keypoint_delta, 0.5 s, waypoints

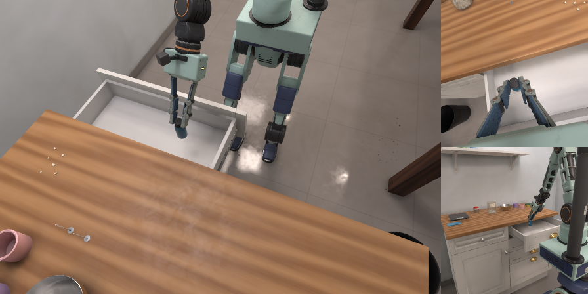R -142 571 426, -22 82 -53, -92 0 39, 24. Camera 1514, -4 87 50, 100 4 0

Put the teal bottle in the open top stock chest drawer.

R499578500478500509522499490
